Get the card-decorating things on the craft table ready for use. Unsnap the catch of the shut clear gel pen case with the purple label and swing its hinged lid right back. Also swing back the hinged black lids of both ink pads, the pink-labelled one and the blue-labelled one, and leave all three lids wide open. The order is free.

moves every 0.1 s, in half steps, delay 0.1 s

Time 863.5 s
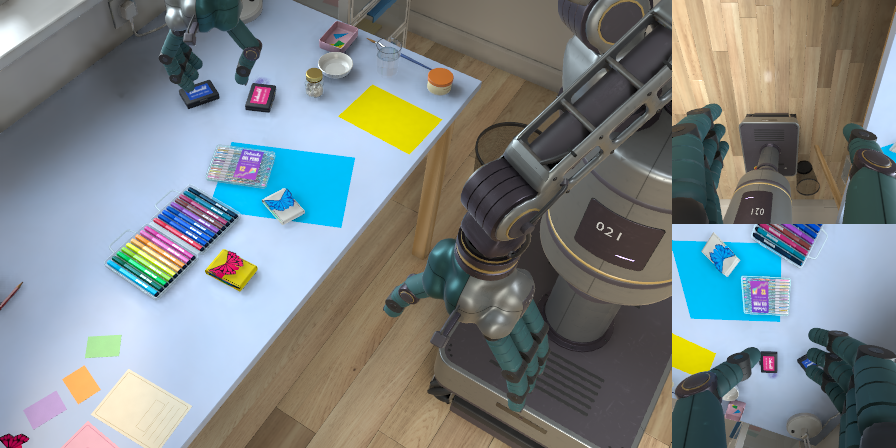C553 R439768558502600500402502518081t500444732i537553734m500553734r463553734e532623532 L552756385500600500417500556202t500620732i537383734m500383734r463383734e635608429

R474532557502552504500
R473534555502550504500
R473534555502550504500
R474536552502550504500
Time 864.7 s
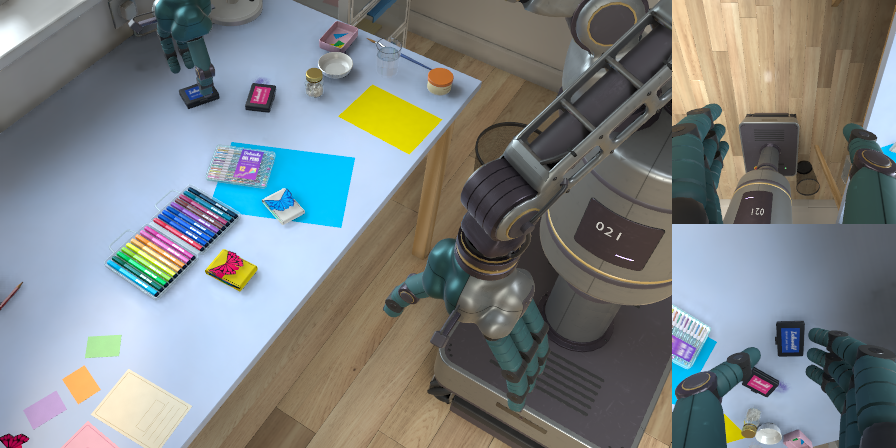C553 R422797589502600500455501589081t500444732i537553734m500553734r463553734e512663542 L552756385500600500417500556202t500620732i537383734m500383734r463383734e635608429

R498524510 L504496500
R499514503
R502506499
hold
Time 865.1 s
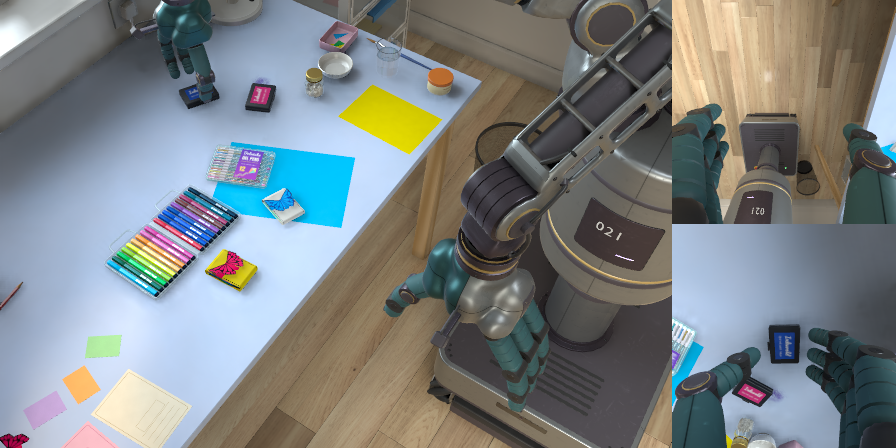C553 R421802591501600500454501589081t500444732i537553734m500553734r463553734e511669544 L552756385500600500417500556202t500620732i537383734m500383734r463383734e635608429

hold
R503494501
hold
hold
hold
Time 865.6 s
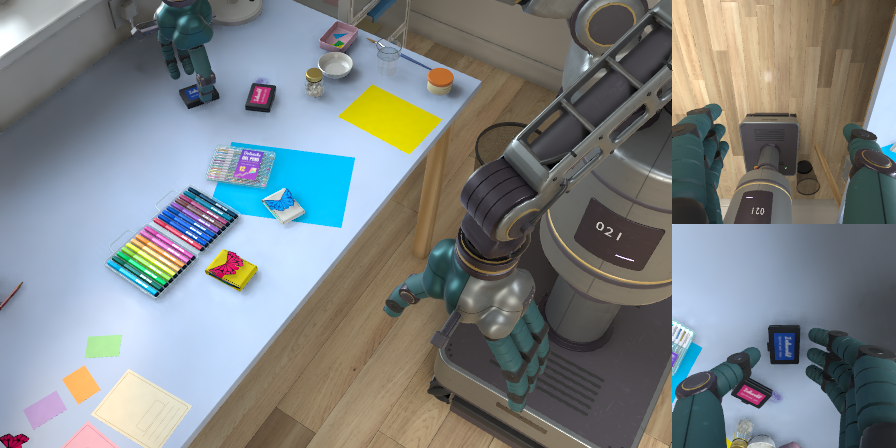C553 R421803591500600500454500589081t500444732i537553734m500553734r463553734e511668544 L552756385500600500417500556202t500620732i537383734m500383734r463383734e635608429

R504492500
R504490500
hold
hold
hold
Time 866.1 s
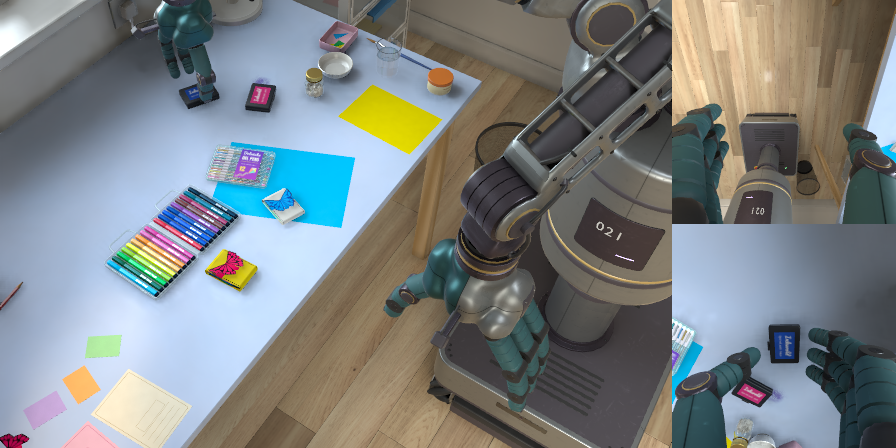C553 R421802591500600500454500589081t500444732i537553734m500553734r463553734e511667544 L552756385500600500417500556202t500620732i537383734m500383734r463383734e635608429

R504510498
R505524497
R505532496500498500500
R502528499
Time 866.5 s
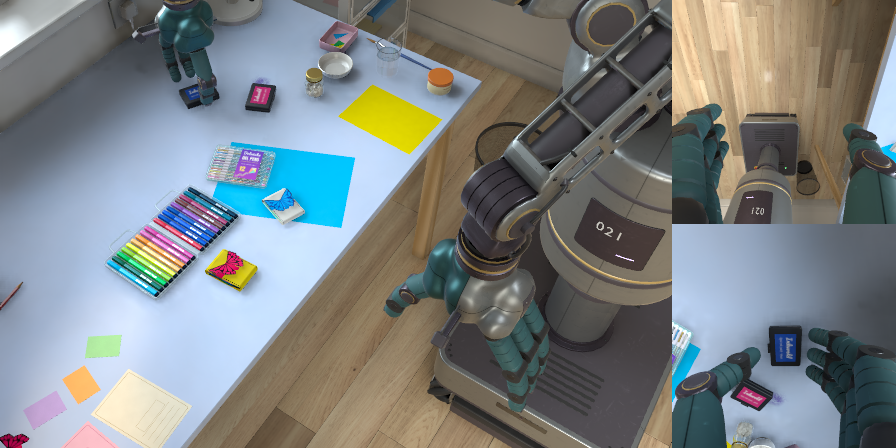C553 R421806591501600500454500589081t500444732i537553734m500553734r463553734e510669544 L552756385500600500417500556202t500620732i537383734m500383734r463383734e635608429

R502520499
R503512501
R504506500499500503500
R504502500
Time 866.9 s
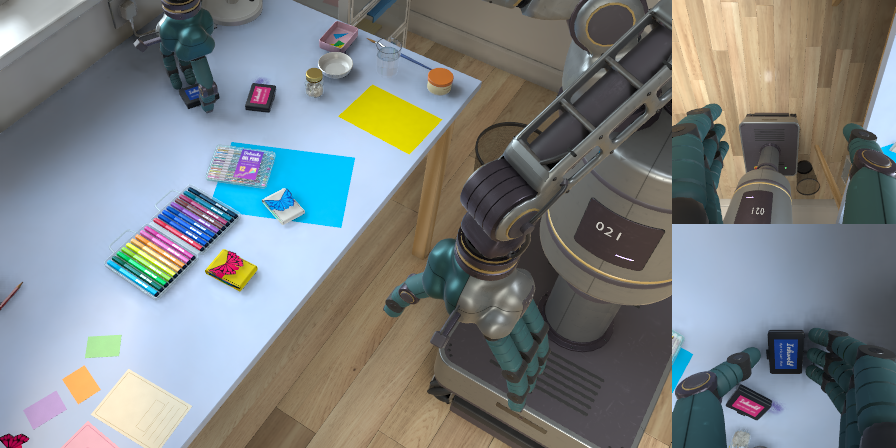C553 R421810590501600500453500588081t500444732i537553734m500553734r463553734e510673544 L552756385500600500417500556202t500620732i537383734m500383734r463383734e635608429

hold
R503498501
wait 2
R502498504t500505499i500495500m500495500r500495500
Ri500490500m500490500r500490500
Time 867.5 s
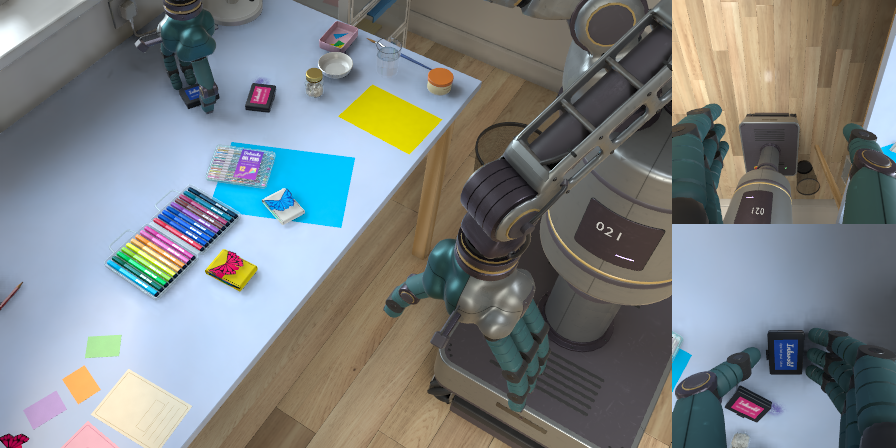C553 R421811591500600500453500588081t500444732i537553734m500553734r463553734e510672544 L552756385500600500417500556202t500620732i537383734m500383734r463383734e635608429

R502500504t500505500i500495500m500495500r500495500
Rt500505500i500495500m500495500r500495500
Rt500504500i500497500m500497500r500497500
Rt500505500m500497500
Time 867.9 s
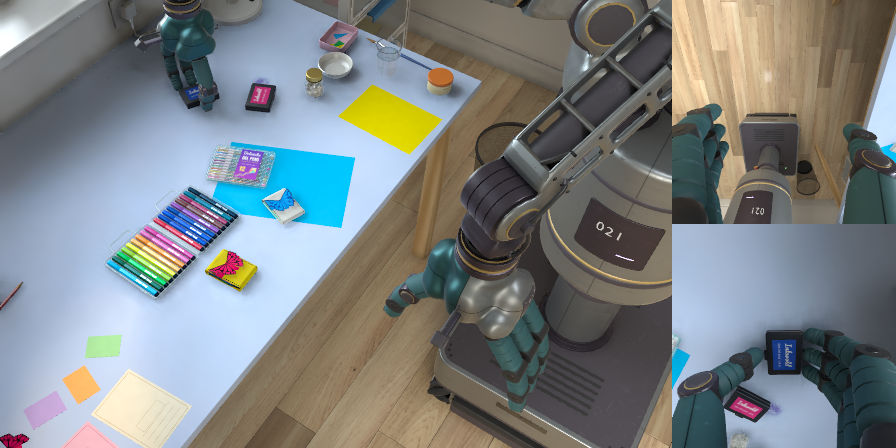C553 R421811591500600500453500588069t500449732i537546734m500546734r463546734e510673545 L552756385500600500417500556202t500620732i537383734m500383734r463383734e635608429

Rt500502500i500499500m500499500r500499500
Rt500503500i500499500m500499500r500499500
hold
Rt500503499i500498500m500498500r500498500
hold
R506496499
R508494498
R510494497
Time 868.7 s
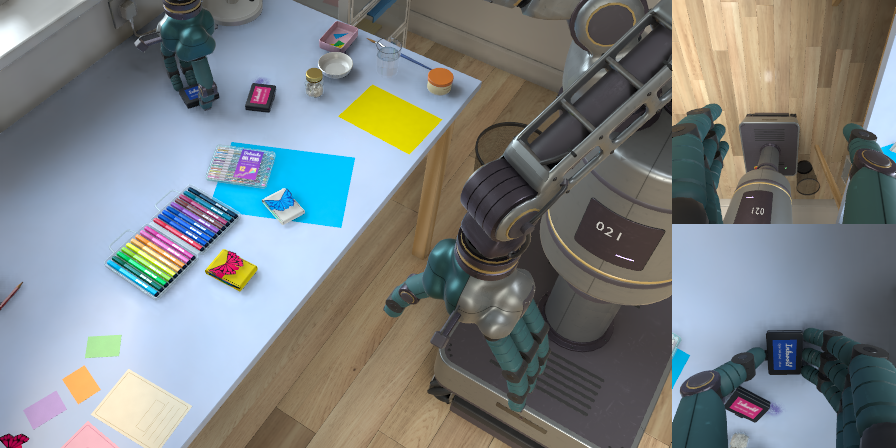C553 R421811591500600500453500588063t500453731i537544734m500544734r463544734e510672544 L552756385500600500417500556202t500620732i537383734m500383734r463383734e635608429

R512494497
R514496498
R514496498
R510498497
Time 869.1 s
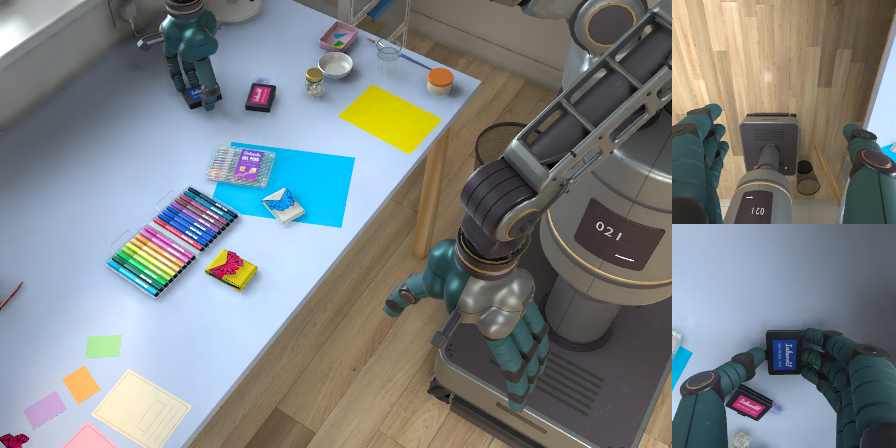C553 R422811590500600500453500588063t500452731i537544734m500544734r463544734e510670544 L552756385500600500417500556202t500620732i537383734m500383734r463383734e635608429

hold
R504498500496500495500
R503494501488500494500
R501492506482500491500
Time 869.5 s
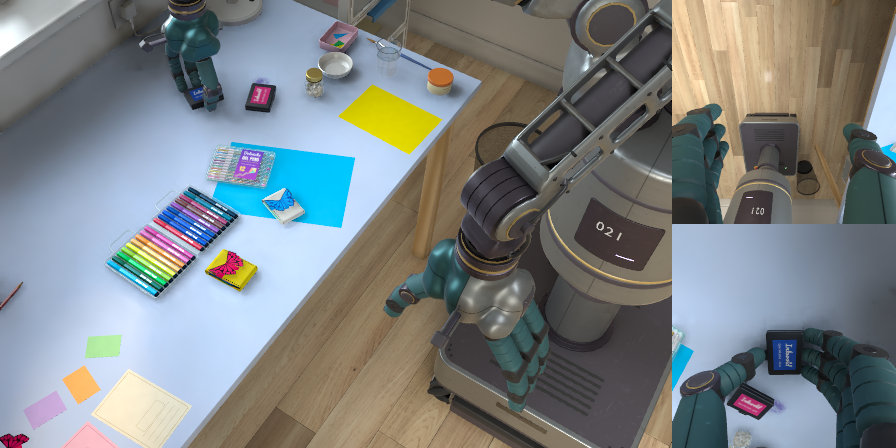C553 R423811590500600499453501588063t500452731i537544734m500544734r463544735e510670544 L552756385500600500417500556202t500620732i537383734m500383734r463383734e635608429

R501490506479500488500
R499490507479500488500
R501490506478502491500
R503492505484500494500
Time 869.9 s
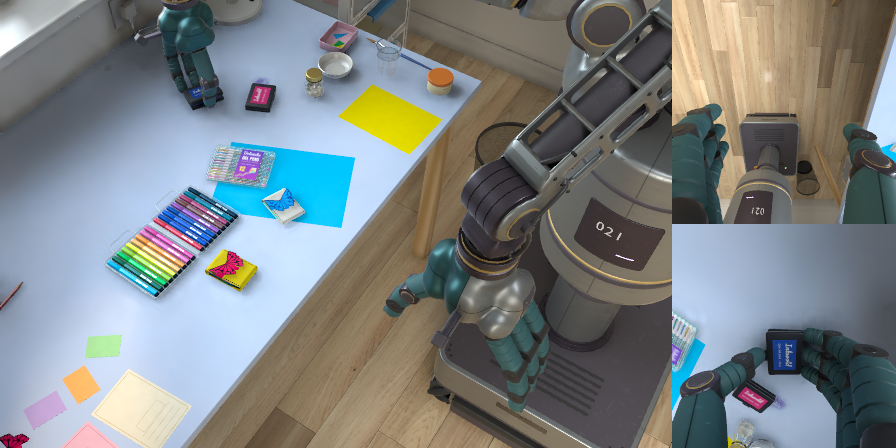C553 R423809591508599488454515587063t500452731i537544734m500544734r463544735e510683554 L552756385500600500417500556202t500620732i537383734m500383734r463383734e635608429

R506494504490500498500
hold
R505494497 L504498498
hold
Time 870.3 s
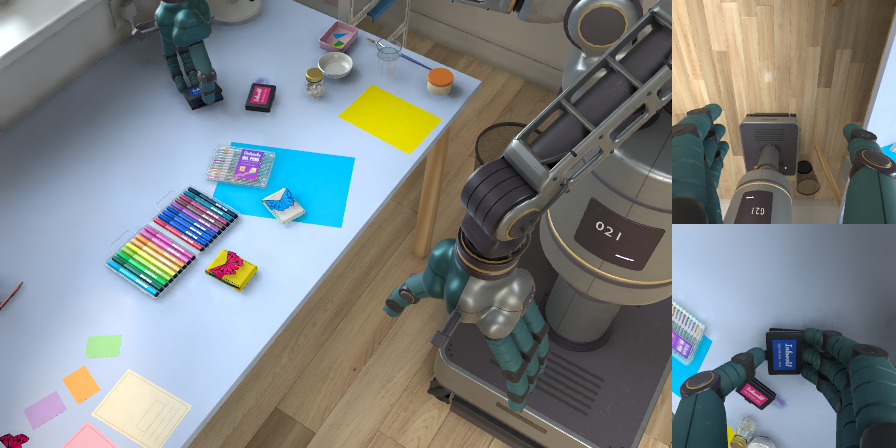C553 R423808591511598481454522586063t500452731i537544734m500544734r463544735e511694561 L552756385500600500417500556202t500620732i537383734m500383734r463383734e635608429

R506496499t500501500i500499500m500499500r500499500
Rt500501500i500499500m500499500r500500501 L503496501
R507494497t500499500i500501500m500501500r500501500
R506496495503500501500t500498500i500502500m500502500r500502500
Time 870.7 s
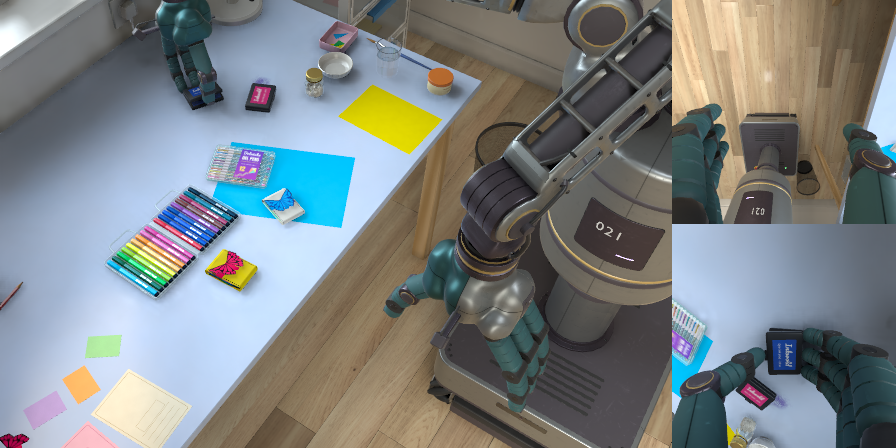C553 R423808591510597480454522586064t500452732i537544734m500544734r463544735e512693561 L552756385500600500417500556202t500620732i537383734m500383734r463383734e635608429

R507498492508500503500t500497500i500503500m500503500r500503500
R507502492515500508500i500503500m500503500r500503500
R508504489521500512500i500503500m500503500r500503500
R509506491524500513500i500503500m500503500r500503500
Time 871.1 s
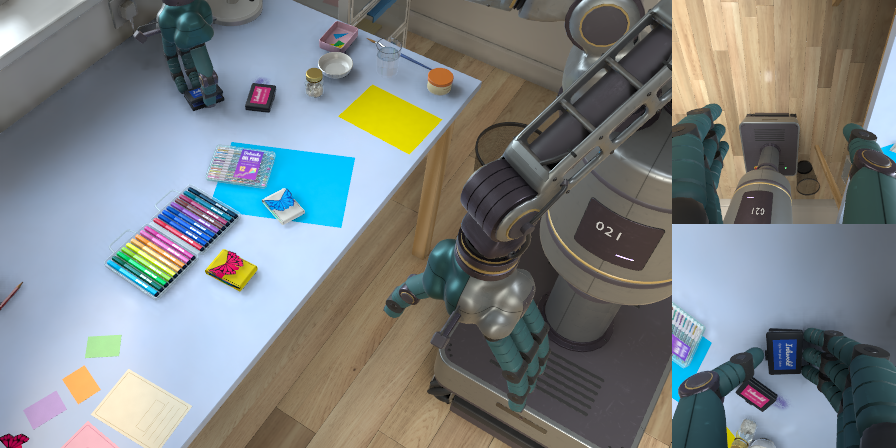C553 R423809590508599485454517587067t500450732i537545734m500545734r463545734e511684555 L552756385500600500417500556202t500620732i537383734m500383734r463383734e635608429

R507506492523500511500m500503500r500504500
R507504497
R504500500507500501500r500504501
hold
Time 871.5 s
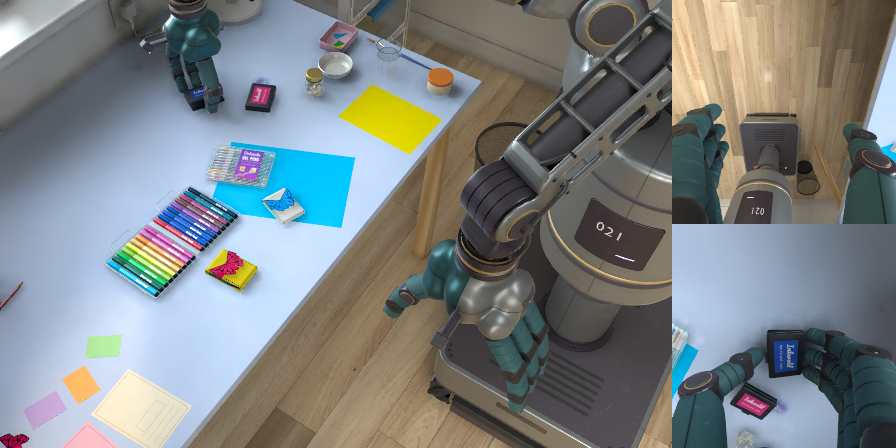C553 R424810589500600498453502588070t500449732i537548734m500547734r463547734e511669544 L552756385500600500417500556202t500620732i537383734m500383734r463383734e635608429

Ri500500501m500501501 L503496501
Rt500503501i500498501m500498501r500498501
R501498502t500508500i500492500m500492500r500492500
R500498504t500506500i500495500m500494500r500494500
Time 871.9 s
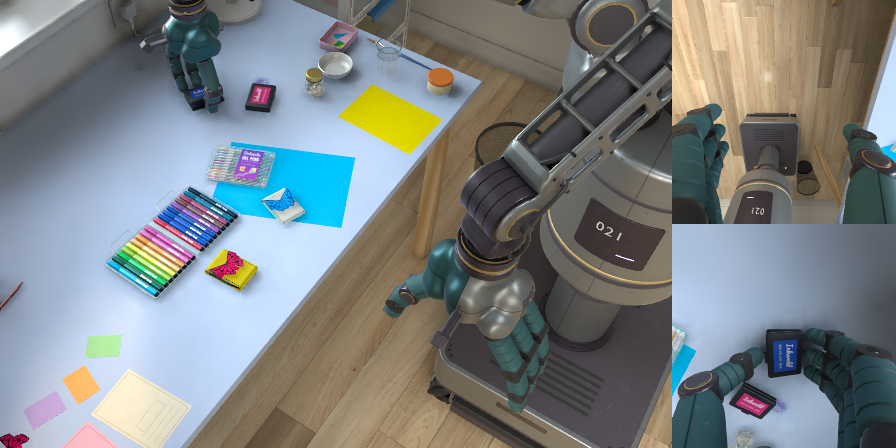C553 R424811589500600500454500589071t500449732i537548734m500549734r463549735e511668543 L552756385500600500417500556202t500620732i537383734m500383734r463383734e635608429

R500498504497498499500t500503499i500498499m500498499r500498499
R500496504495498498500t500505498i500497499m500498499r500498499
R498496505494500496500t500507498m500497499r500497499
R497494508491500495500t500506499i500496500
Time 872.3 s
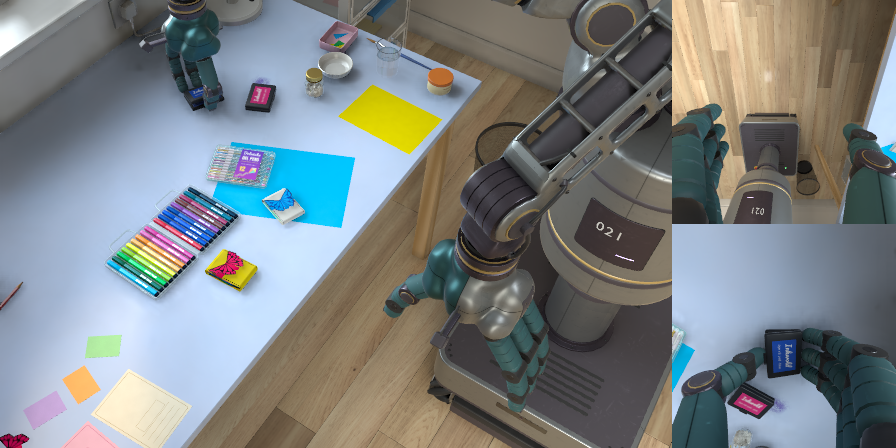C553 R424811590501600499453501588060t500455731i537543734m500543734r463544734e510670545 L552756385500600500417500556202t500620732i537383734m500383734r463383734e635608429

R495492509486500494500m500497500r500497500
R496490511483500493500t500503500i500497500m500497500r500497500
R497492512482502491500t500503500i500497500m500497500r500496500
R499492507483500493500t500504500i500497500m500497500
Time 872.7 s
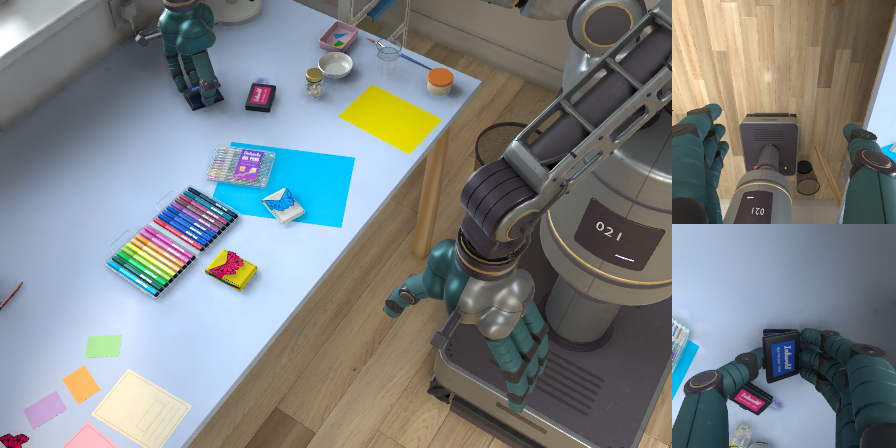C553 R423810591505600493453509588053t500459730i537540734m500541734r463541734e510680552 L552756385500600500417500556202t500620732i537383734m500383734r463383734e635608429

R504494505488500497500m500497500
Rt500504500i500497500m500497500r500497500
Ri500497500m500497500
R504494498t500503500i500497500m500497500r500497500
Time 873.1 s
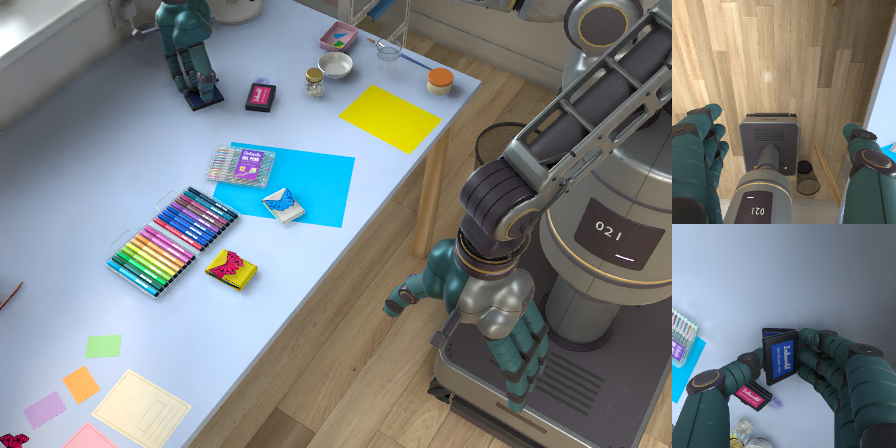C553 R422809593509598484454519587045t500463730i537536734m500537734r463538734e511691559 L552756385500600500417500556202t500620732i537383734m500383734r463383734e635608429

hold
Rt500501500
R503492501504500503500t500499500i500501500m500500501
R500480504514500506500t500496501i500503501m500502501r500501501
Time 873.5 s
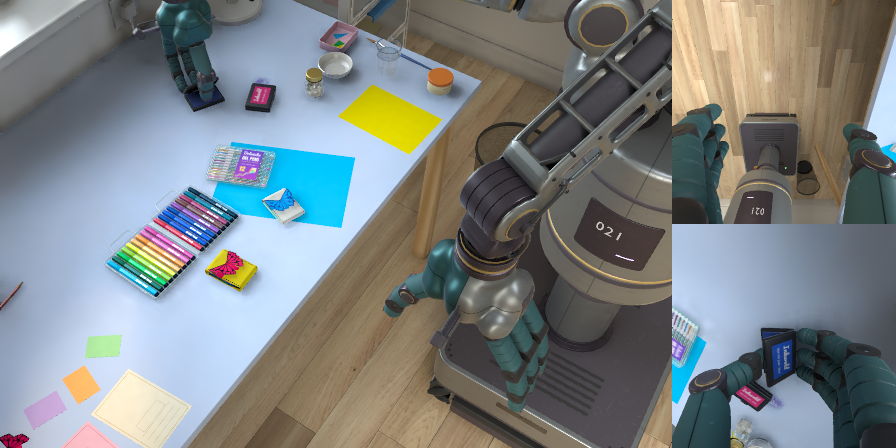C553 R422809593509598483454519587040t500466730i537534734m500534734r463535734e511691560 L552756385500600500417500556202t500620732i537383734m500383734r463383734e635608429

R497468508523500511500t500494502i500505501m500504501r500503501
R496460511529500515500t500493501m500504500r500504500
R498460514532500516500i500503500r500503500 L504496500
R496462515531500514500t500497500
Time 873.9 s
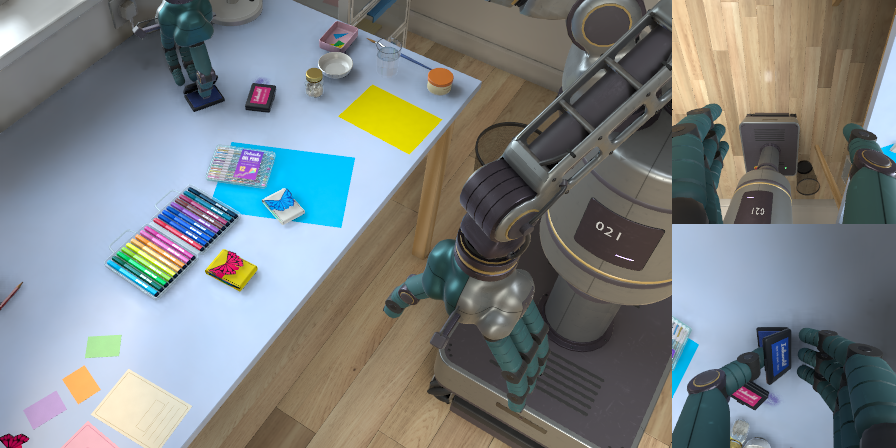C553 R421806594503600493454508588047t500462732i537537735m500537735r463537735e511674550 L552756385500600500417500556202t500620732i537383734m500383734r463383734e635608429

R495464518528500513500
R493466523525498510500
R491470527520498508500
R486476531511500504500 L503496501
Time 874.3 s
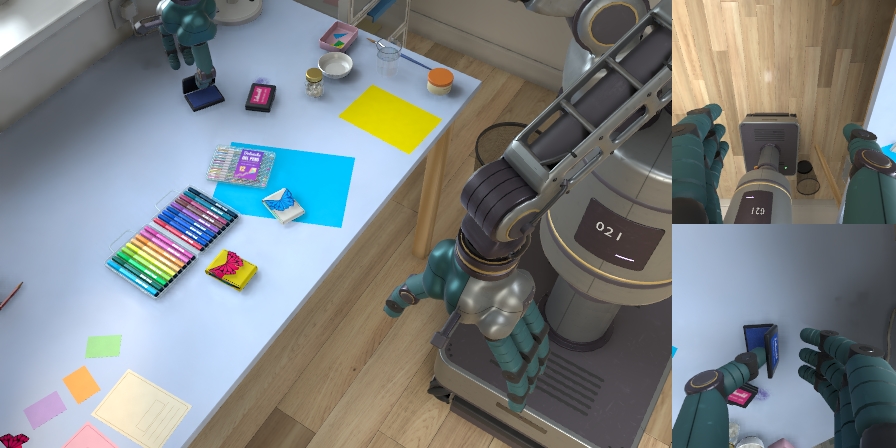C553 R420800598493599512454486588052t500458732i537539735m500539735r463539735e513659539 L552756385500600500417500556202t500620732i537383734m500383734r463383734e635608429

R483486537
R481494543
R482504542
R482510540
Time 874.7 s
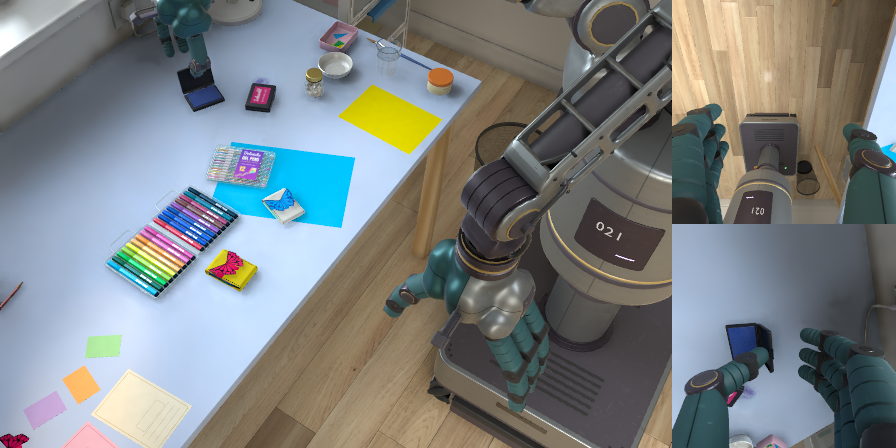C553 R415797606491598518454480587052t500458732i537539734m500539735r463539735e512663540 L552756385500600500417500556202t500620732i537383734m500383734r463383734e635608429

R484514536
R487518533
R490518525
R493516517
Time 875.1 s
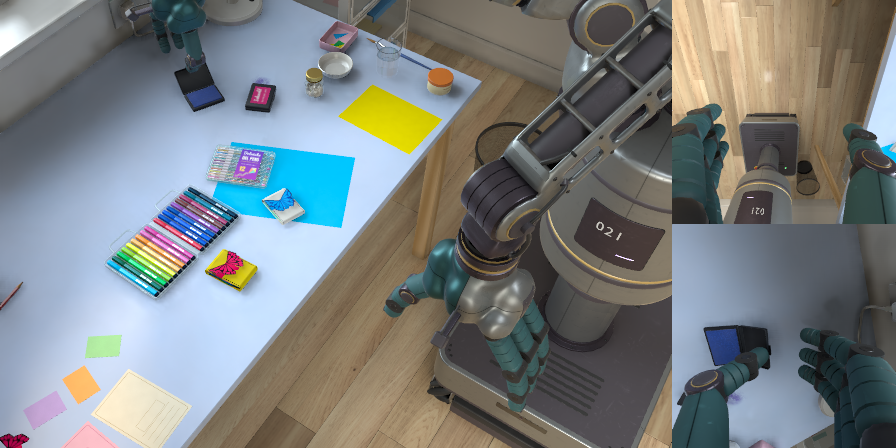C553 R411800613492598518454480587052t500458732i537539734m500539735r463539735e510673547 L552756385500600500417500556202t500620732i537383734m500383734r463383734e635608429

R494510512
R500504504
hold
R503494501
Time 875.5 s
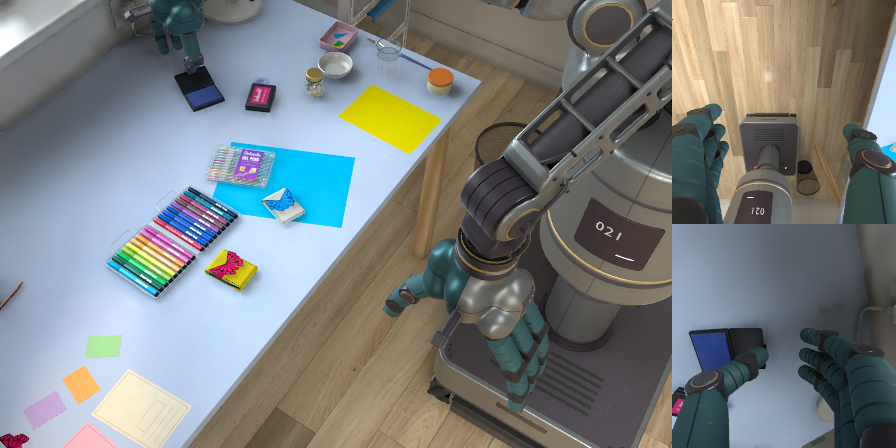C553 R410804616491598518454480587052t500458732i537539734m500539735r463539735e510678550 L552756385500600500417500556202t500620732i537383734m500383734r463383734e635608429

hold
hold
R511470495t500495500i500505500m500505500r500505500
R522444490500498500500t500490500i500510500m500511500r500511500
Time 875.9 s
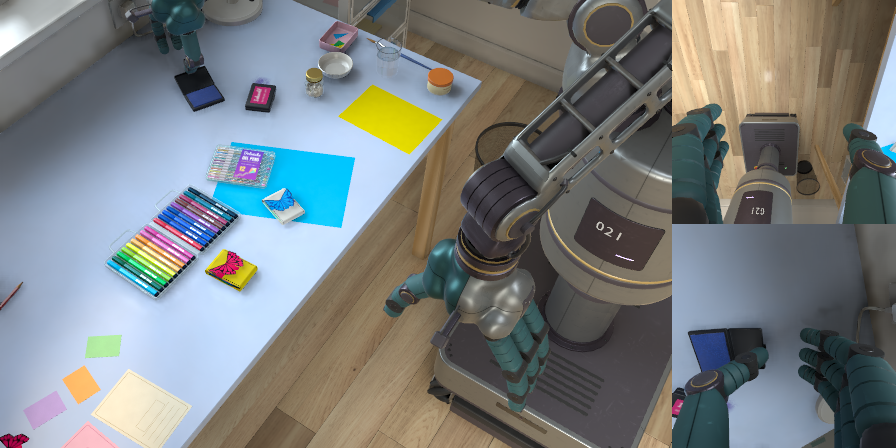C553 R410803616490598518454480587052t500458732i537539734m500539735r463539735e510677549 L552756385500600500417500556202t500620732i537383734m500383734r463383734e635608429

R539428479497486499500t500487500i500513500m500513500r500514500
R556436473496472495500m500510500r500510500
R566452466493464495500t500494500e526418494
R571466463492462493500e527430500
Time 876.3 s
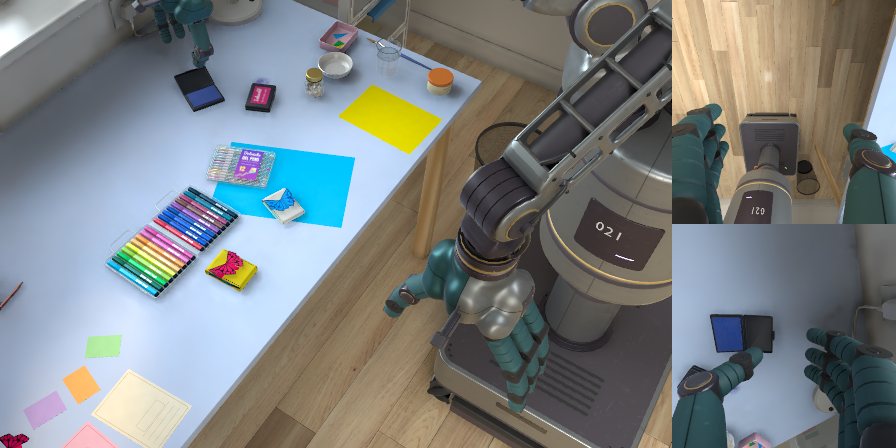C553 R416793612489598516446480582076t500447732i537551735m500551735r463552735e514660546 L552756385500600500417500556202t500620732i537383734m500383734r463383734e635608429

R573476463490462489500e528444507
R573482463492462488500
R573488463492462488500
R574494460492460488500
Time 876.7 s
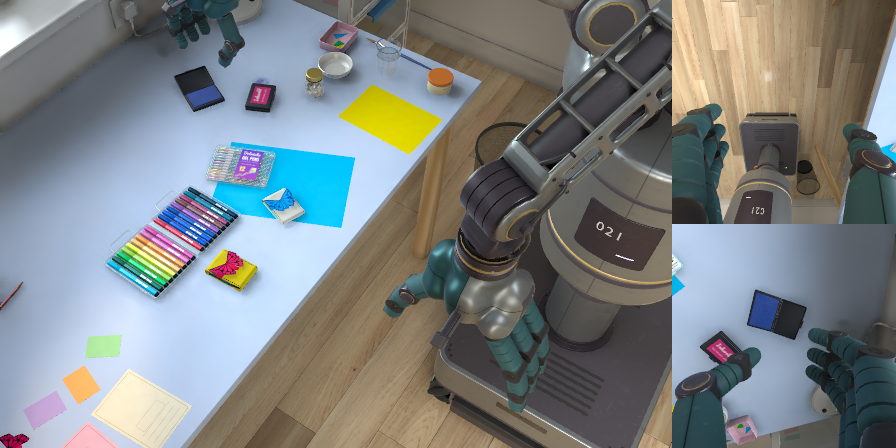C553 R430788605489599509425485564080t500445732i537553735m500553735r463553735e521642546 L552756385500600500417500556202t500620732i537383734m500383734r463383734e635608429

R575500462492460488500
R572506461492462488500
R573516463494462487500
R568522465496462487500
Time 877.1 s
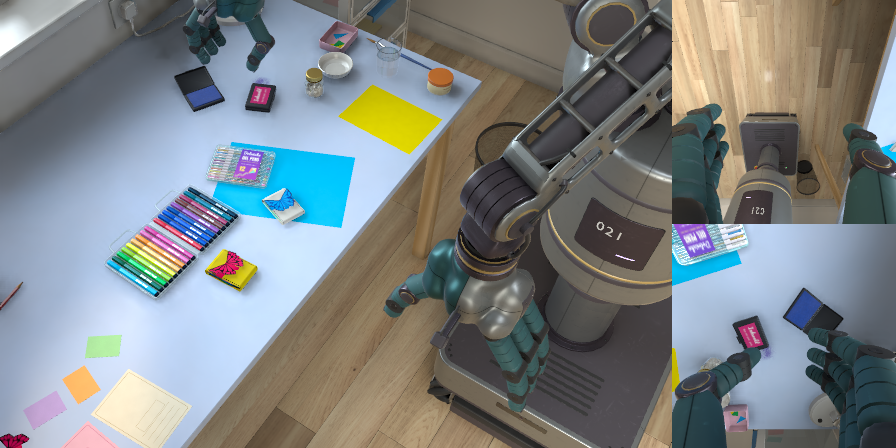C553 R445788596493600503409492540080t500445732i537553735m500553735r463553735e528633548 L552756385500600500417500556202t500620732i537383734m500383734r463383734e635608429

R559530469497468488500
R547532477497476490500
R534536483
R522534490498496496500
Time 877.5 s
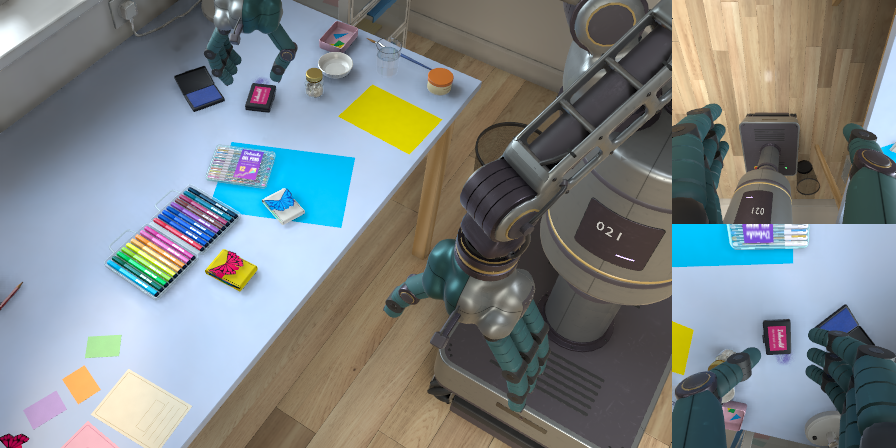C553 R457795589499600501402498518080t500445732i537553735m500553735r463553735e530631548 L552756385500600500417500556202t500620732i537383734m500383734r463383734e635608429

R513524494
R506514499
hold
hold
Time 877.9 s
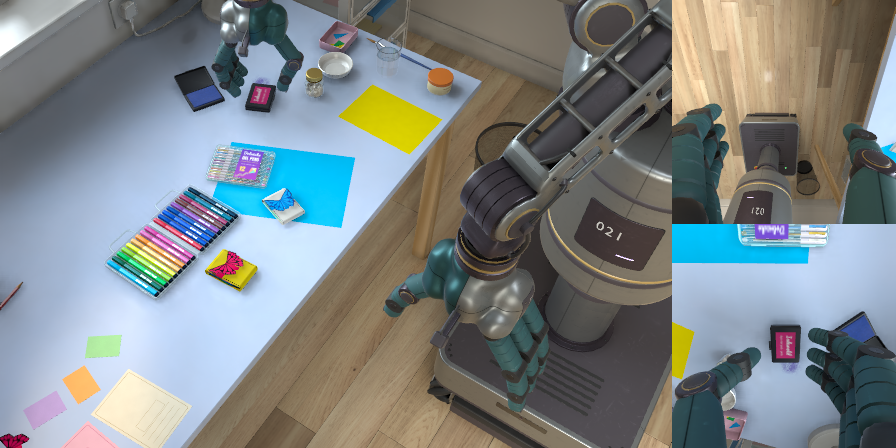C553 R460801588500600500401500516080t500445732i537553735m500553735r463553735e528633549 L552756385500600500417500556202t500620732i537383734m500383734r463383734e635608429

R502496499
hold
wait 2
R503514501
R504530503
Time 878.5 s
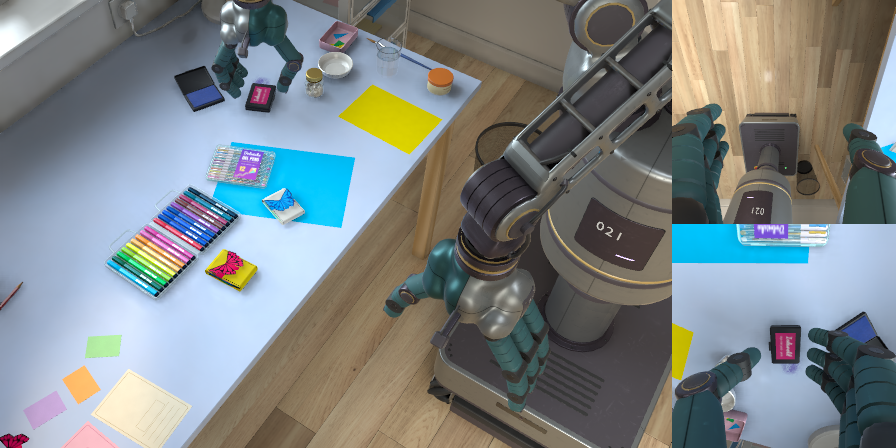C553 R460801588500600500401500516080t500445732i537553735m500553735r463553735e528634549 L552756385500600500417500556202t500620732i537383734m500383734r463383734e635608429

R504540503
R502534504
R503526501
R503516501
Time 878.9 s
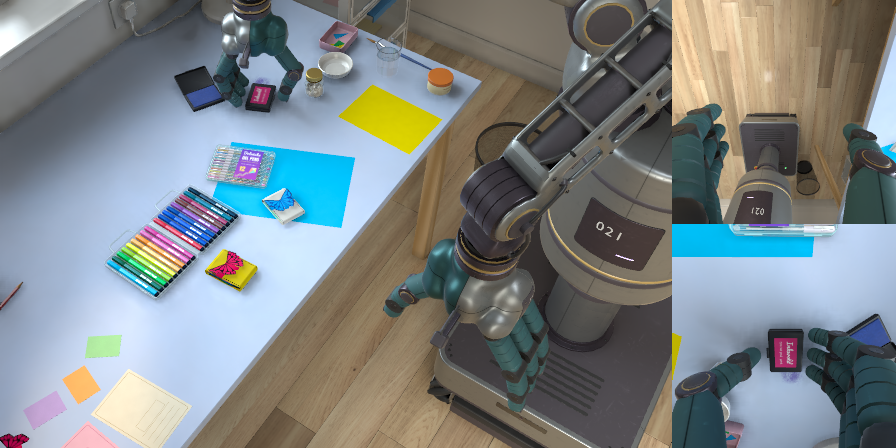C553 R460810588501600500401501516080t500445732i537553735m500553735r463553735e525639550 L552756385500600500417500556202t500620732i537383734m500383734r463383734e635608429

R502508499
R503508501i500501500
hold
hold
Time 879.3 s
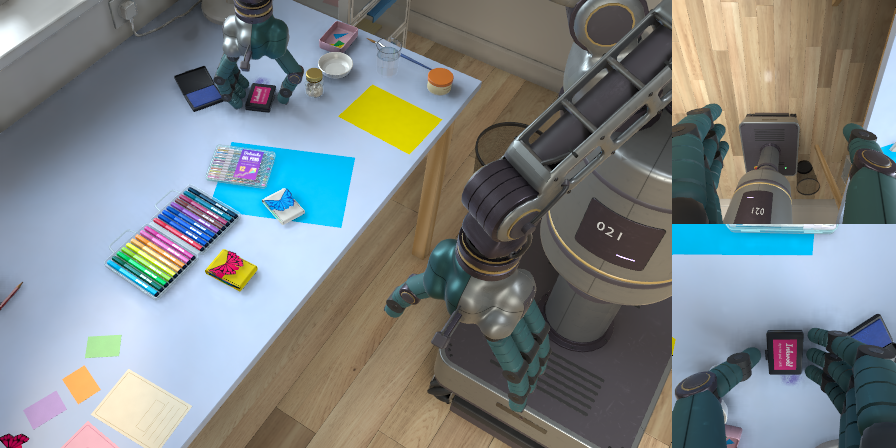C553 R460811588499600500401499516079t500445732i537552734m500552734r463552734e524640550 L552756385500600500417500556202t500620732i537383734m500383734r463383734e635608429

R502502499t500505500i500496500m500496500r500496500
R500498500t500510500
Rt500505500m500496500r500496500
Rt500505500i500496500m500496500r500496500
R504498500t500504500i500496500m500496500r500496500
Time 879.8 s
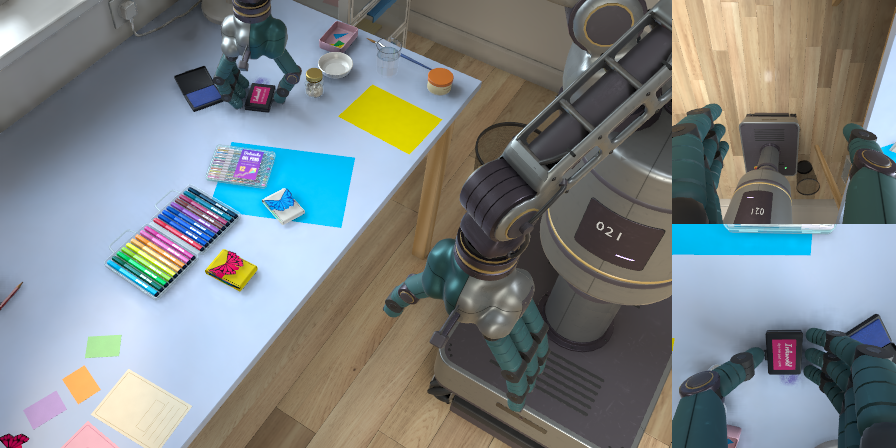C553 R459811589500600500401500516070t500450732i537549734m500549734r463549734e524640550 L552756385500600500417500556202t500620732i537383734m500383734r463383734e635608429

Ri500496500m500496500r500496500
Ri500496500m500496500r500496500
Ri500500501m500500501r500499500
Rt500503499
Rm500501500
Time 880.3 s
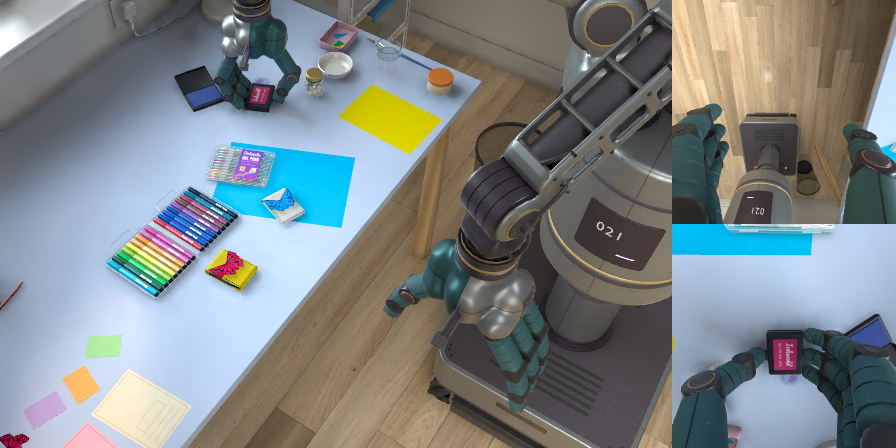C553 R459811589500600500401500516064t500453732i537545734m500545734r463545734e524640550 L552756385500600500417500556202t500620732i537383734m500383734r463383734e635608429

Rt500504499i500498500m500499500r500499500
R500496500499500494500
R500492500498500487500r500498500
R498490501498500481500
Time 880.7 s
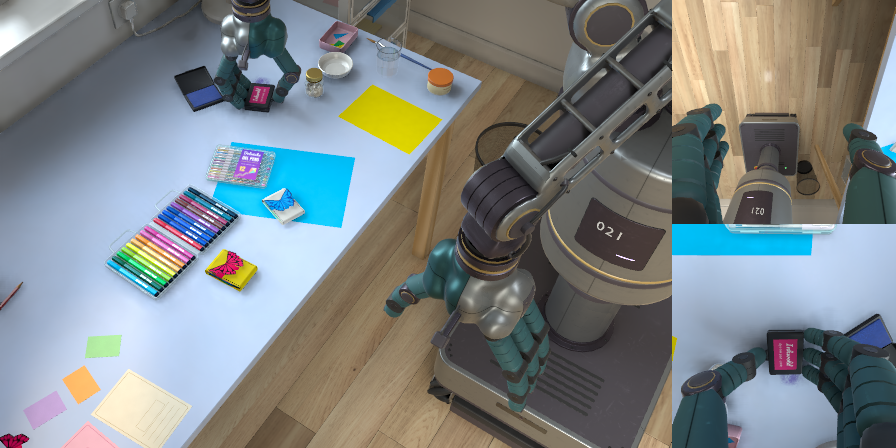C553 R459811589501600500401501516063t500454732i537545735m500546735r463546734e524640550 L552756385500600500417500556202t500620732i537383734m500383734r463383734e635608429

R496488502498500477500
R495488503497500475500
R495488503498500477500
R499490503498500486500
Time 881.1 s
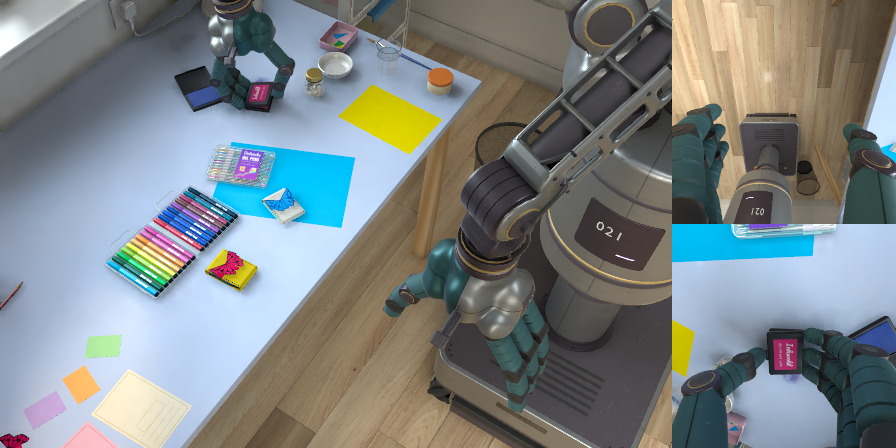C553 R458809589518598497403518516063t500454732i537545735m500546735r463545734e519649549 L552756385500600500417500556202t500620732i537383734m500383734r463383734e635608429

hold
hold
hold
hold
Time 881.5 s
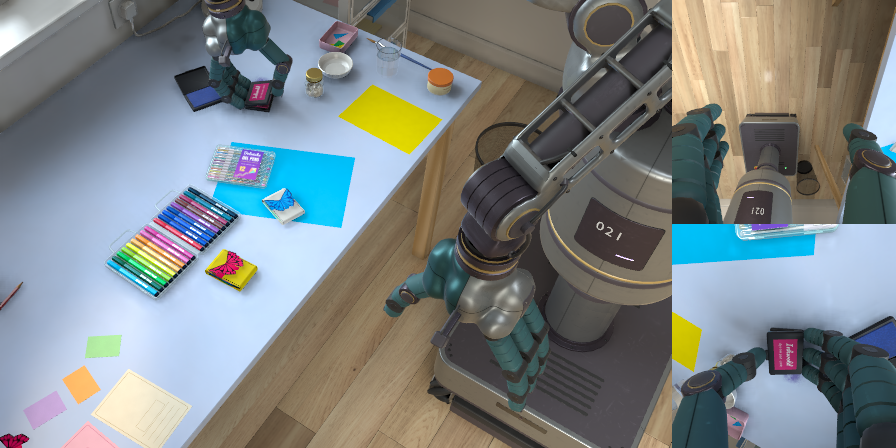C553 R458808589522597496404522516063t500454732i537545735m500546735r463545734e517654549 L552756385500600500417500556202t500620732i537383734m500383734r463383734e635608429

hold
R504496500t500501500i500499500r500499500
R506496499t500499500i500501500m500501500r500501500
R508496498500500504500t500498500i500502500m500502500r500502500
R511500499502500514500t500498500i500503500m500503500r500503500
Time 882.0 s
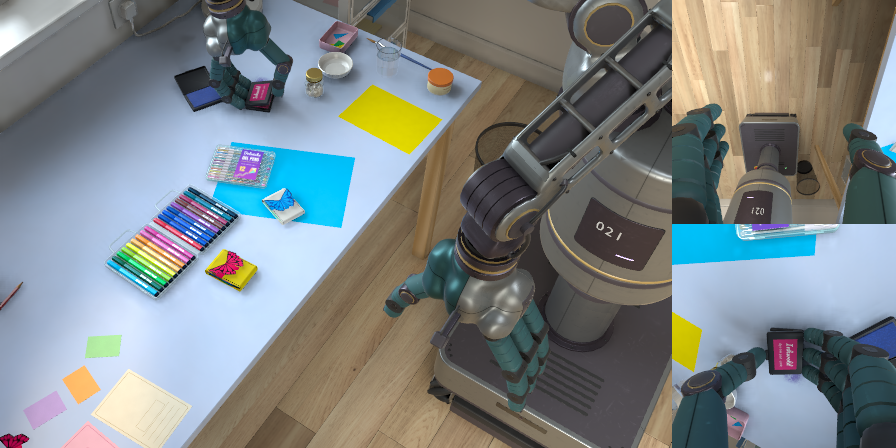C553 R459808589522598496404522516064t500453732i537545735m500546735r463546735e517653549 L552756385500600500417500556202t500620732i537383734m500383734r463383734e635608429

R513504498505500524500t500497500i500503500m500503500r500503500
R514506498505500529500t500497500i500503500
R513506498504500527500i500503500
R507504501i500503500
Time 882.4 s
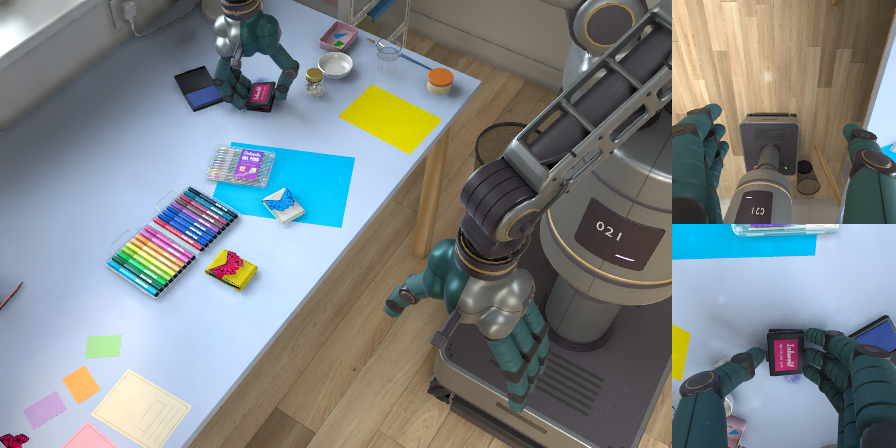C553 R460810588508600499402508516069t500451732i537547735m500548735r463549734e522643549 L552756385500600500417500556202t500620732i537383734m500383734r463383734e635608429

R503500501500500504500
R500496500
hold
R502496499500500500500t500502500i500498500m500497500r500497500
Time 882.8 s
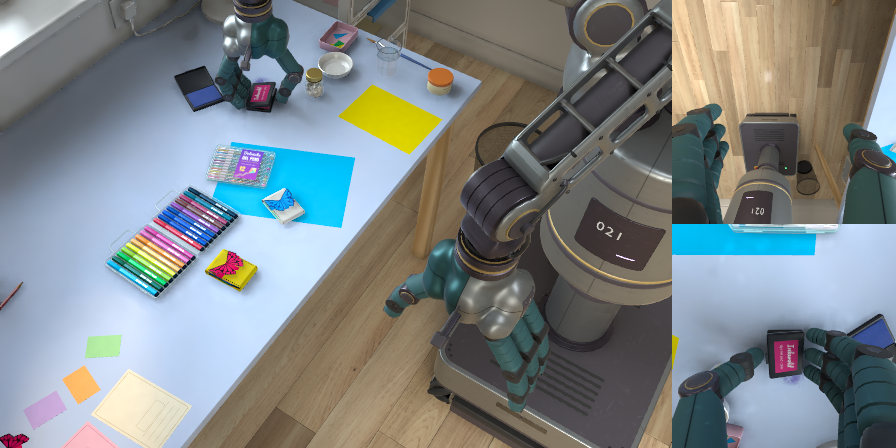C553 R460811588501600500401501516071t500450732i537550734m500549735r463549734e524640550 L552756385500600500417500556202t500620732i537383734m500383734r463383734e635608429

R500496500t500508500i500492500m500492500r500492500
R498496501t500511500i500488500m500488500r500488500
R496496502499500498500t500501500i500499500m500499500r500499500
R495496503t500501500i500501500m500500499r500501500
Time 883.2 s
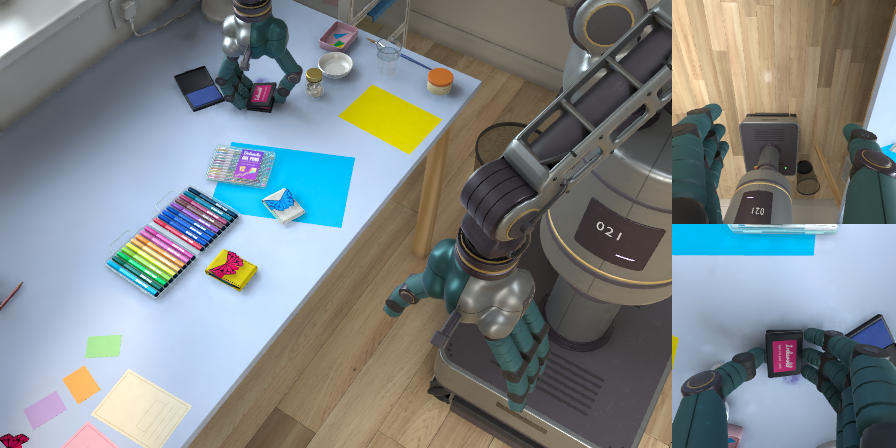C553 R460811588501600500401501516062t500453732i537545735m500544735r463544734e524640550 L552756385500600500417500556202t500620732i537383734m500383734r463383734e635608429

R495494503500500496500t500503498i500501499m500501499r500501499
R494492501498500492500t500508498i500496499m500495499r500496499
R492492502498500486500
R491492504498500481500
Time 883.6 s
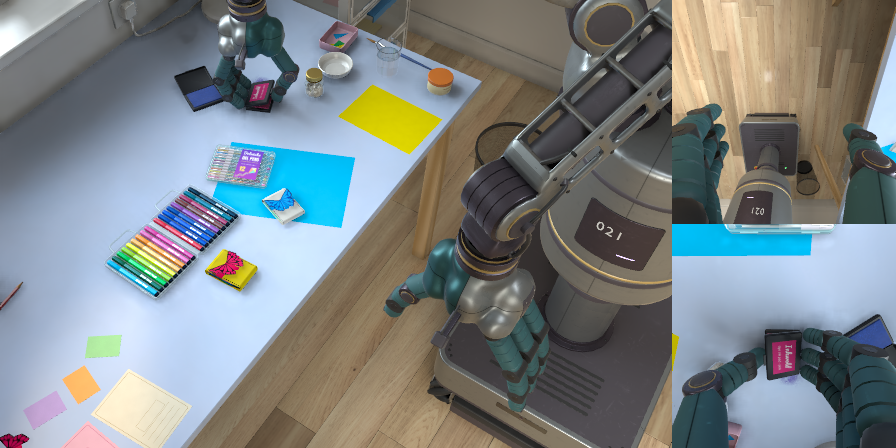C553 R459810589503600500401503516058t500456731i537544734m500543734r463543734e523642550 L552756385500600500417500556202t500620732i537383734m500383734r463383734e635608429

R490492503498500481500t500503500i500497500m500497500r500497500
R492492502498500483500t500503500m500497500
R498494501499500489500t500503500i500497500r500498500
Rt500503500m500497500r500498500
